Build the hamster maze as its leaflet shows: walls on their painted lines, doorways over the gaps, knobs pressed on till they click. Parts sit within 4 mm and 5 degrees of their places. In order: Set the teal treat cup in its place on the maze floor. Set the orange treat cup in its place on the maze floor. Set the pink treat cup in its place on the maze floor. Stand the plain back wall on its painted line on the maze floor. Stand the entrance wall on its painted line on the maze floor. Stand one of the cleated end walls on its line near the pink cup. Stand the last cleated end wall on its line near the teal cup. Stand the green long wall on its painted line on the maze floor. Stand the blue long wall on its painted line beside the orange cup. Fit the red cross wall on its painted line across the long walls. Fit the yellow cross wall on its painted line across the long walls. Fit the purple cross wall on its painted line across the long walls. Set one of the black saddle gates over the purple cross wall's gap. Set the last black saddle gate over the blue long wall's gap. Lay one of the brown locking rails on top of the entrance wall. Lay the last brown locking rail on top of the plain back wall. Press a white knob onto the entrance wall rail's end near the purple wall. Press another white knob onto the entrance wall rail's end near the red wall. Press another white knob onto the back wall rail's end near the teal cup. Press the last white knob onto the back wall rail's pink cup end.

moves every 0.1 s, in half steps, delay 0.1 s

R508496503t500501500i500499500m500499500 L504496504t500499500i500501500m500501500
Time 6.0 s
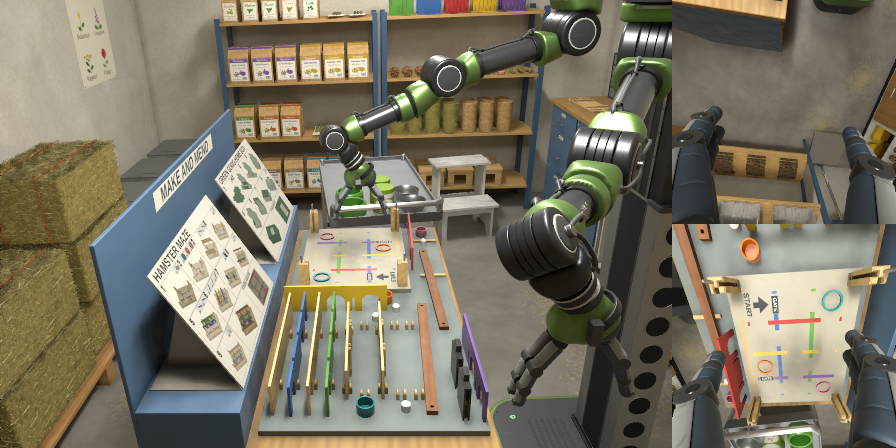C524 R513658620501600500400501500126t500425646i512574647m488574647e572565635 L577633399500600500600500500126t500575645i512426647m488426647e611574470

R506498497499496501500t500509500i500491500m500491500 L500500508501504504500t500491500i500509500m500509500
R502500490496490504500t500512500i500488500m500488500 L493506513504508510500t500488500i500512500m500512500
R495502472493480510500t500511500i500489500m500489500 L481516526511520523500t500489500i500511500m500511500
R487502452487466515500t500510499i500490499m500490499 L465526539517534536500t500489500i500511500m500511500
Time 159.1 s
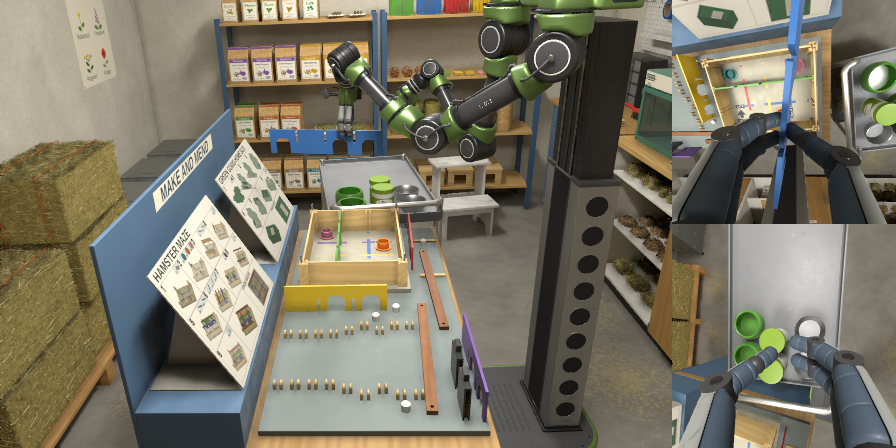C524 R557633784478593528596516521013t500484645i512515647m488515647e620640712 L505612672494599490524511596000t500508644i512492646m488492646e567604621

L503496497501500501500 B492554500
L504496499 B492559500
B491563500
B491567500
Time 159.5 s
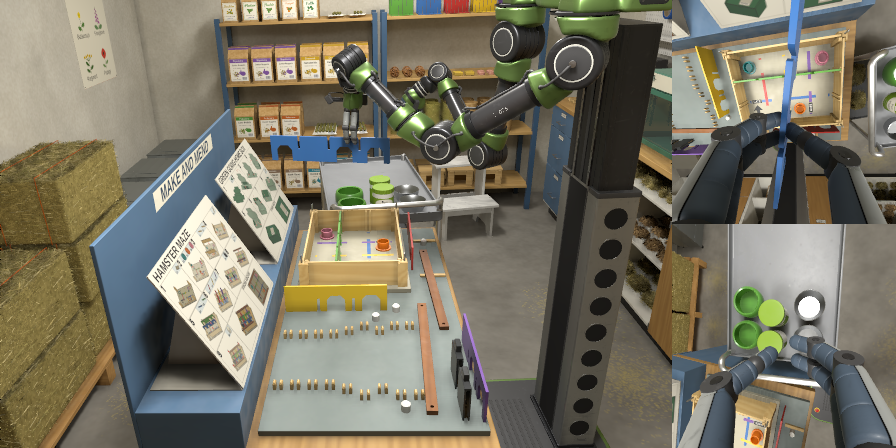C524 R561633763478593528596516521013t500484645i512515647m488515647e623640694 L509612651494599491524510597000t500508644i512492646m488492646e570604603

B490569500
B490570500
B490570500
B490569500
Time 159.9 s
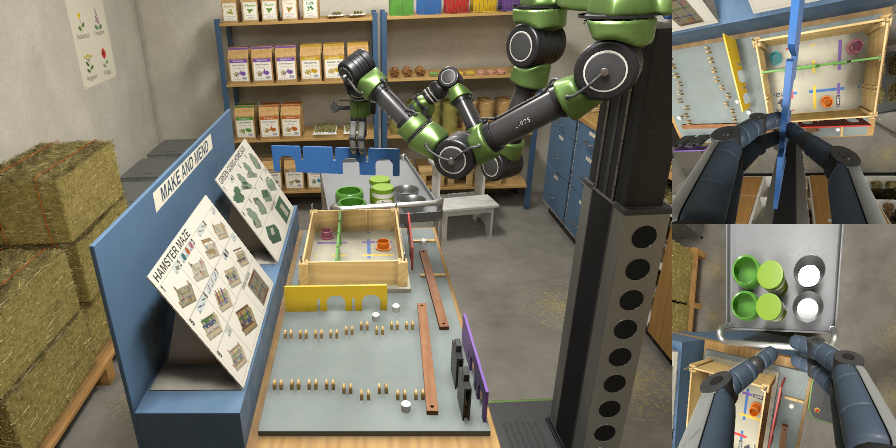C524 R565633733478593529596516521013t500484645i512515647m488515647e628640665 L513612621493599491524510597000t500508644i512492646m488492646e574604573

B491566499
B492562499
B492557500
B492551500
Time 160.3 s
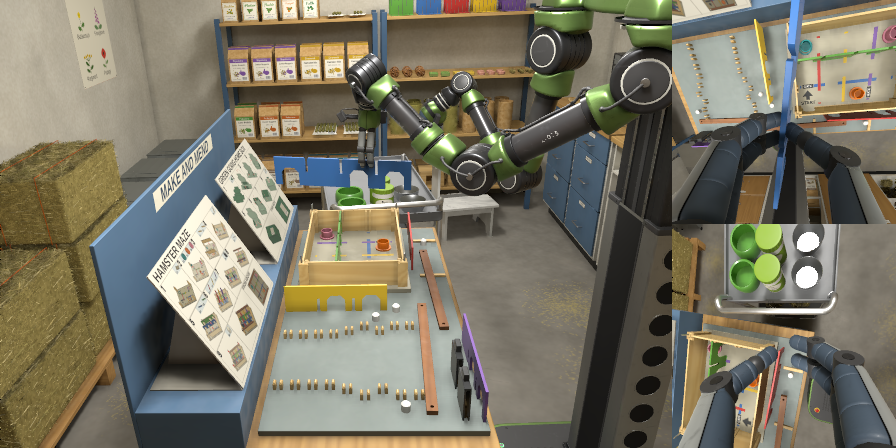C524 R570633702478593529596516521013t500484645i512515647m488515647e633640631 L518612590493599491524510596000t500508644i512492646m488492646e579604539

B494545500
B495538500
B496530500
B497521500
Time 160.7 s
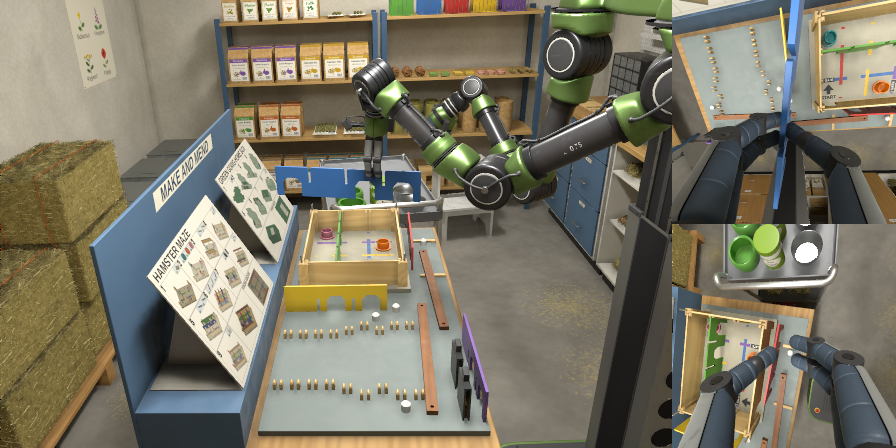C524 R573633685478593529596516521013t500484645i512515647m488515647e635640617 L521612573493599491524510597000t500508644i512492646m488492646e581604525

B498512500
hold
hold
hold
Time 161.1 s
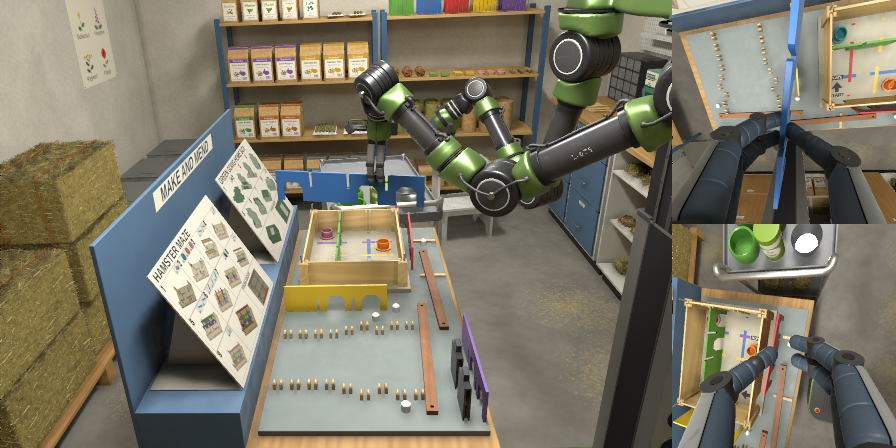C524 R574633678478593529596516521013t500484645i512515647m488515647e636640610 L521612566493599491524510597000t500508644i512492646m488492646e582604519

hold
hold
Li500530480
hold
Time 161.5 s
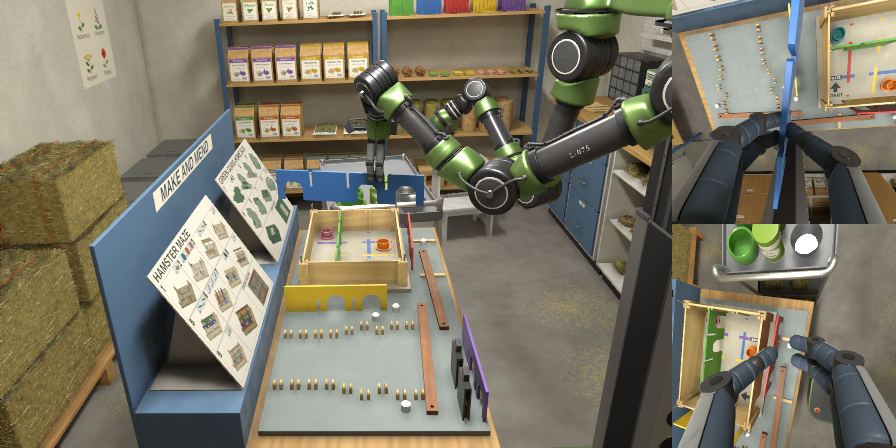C524 R574633680478593528596516521013t500484645i512515647m488515647e636640611 L521612568493599491524511596000t500508644i512492646m488492646e582604519

hold
hold
R493500490499498499500t500498501i500501500m500501500 L507512502500502500500
R481502474497494497500 L513532505500506500500
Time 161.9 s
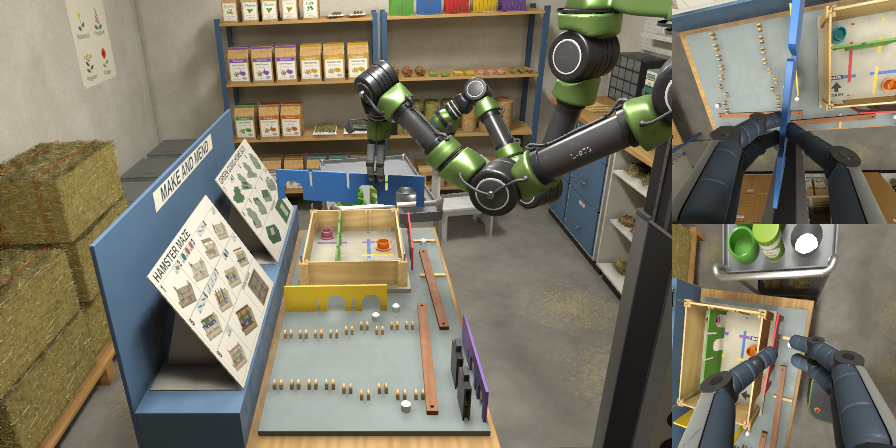C524 R574633679478593529596516521013t500484645i512515647m488515647e636640611 L522612567493599491524510596000t500508644i512492646m488492646e582604519

R462506448496486496500 L524568508501512501500
R441510423495478491500 L534598515501518501500
R422514403493472490500 L545626521501522501500
R410516390492468488500 L547640527500524500500
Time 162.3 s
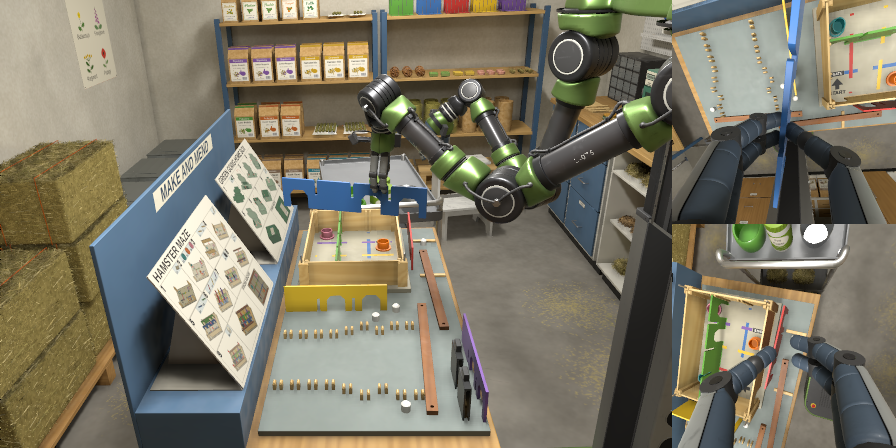C524 R568634672479595525595514528015t500483646i512515647m488515647e634640609 L524622569493599491530510595000t500508644i512492646m488492646e587609518

R403518383490466487500 L547642527500524500500
R400518380492466486500 L543628522500522500500
R400518380493466484500 L534594515501518501500
R400516380493464484500 L522560509501512501500
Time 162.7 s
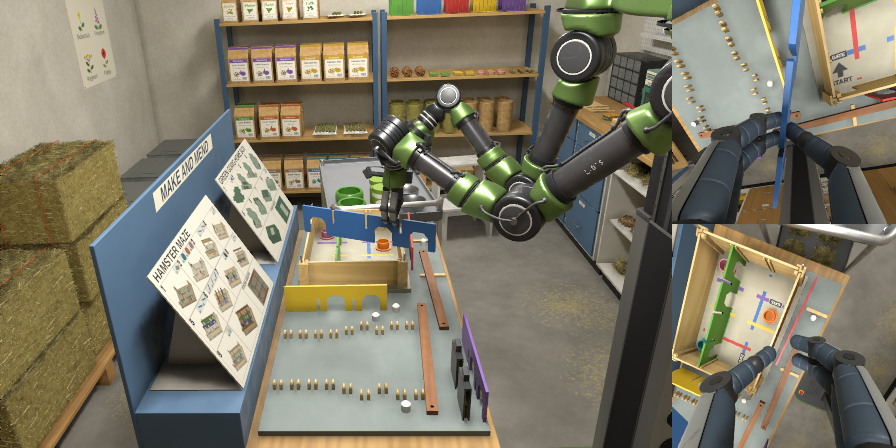C524 R551638652483597517589507545015t500483646i512515647m488515647e628639607 L532647574492599492543511589000t500508644i512492646m488492646e596619516

R402518378493464484500 L513530505
R400518380493466484500 L508514500
R400518380495466486500 L504504499
R400518380496466484500
